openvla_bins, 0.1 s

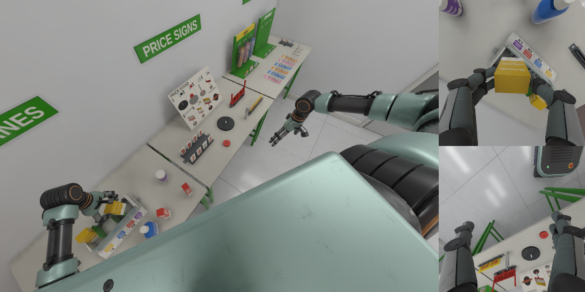R 334 -44 749, 0 52 86, -91 36 -22, 126, tips 0 -75 146, 12 74 147, -12 74 147. L -487 275 656, -1 50 87, 4 86 -50, 47, tips 0 32 145, 12 -32 147, -12 -32 146. Base. Camera 911, 0 -51 -86

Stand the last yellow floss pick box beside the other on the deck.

128 128 128 128 128 128 255 128 128 128 128 128 128 128 128 128 122 136 121 128 136 141 65 128 128 128 128 128 128 128 128 128 128 128 128
